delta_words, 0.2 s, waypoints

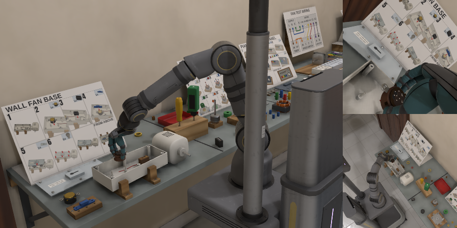R -211 588 1163, 0 100 0, -65 0 76, 34, tips 13 14 104, 18 60 105, 4 61 105. Base. Camera 703, -2 36 93, 100 5 0

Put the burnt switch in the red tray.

R right 24 up 22 away 65 cw 5 close 15t501512497i500493498m500495499 B500500500
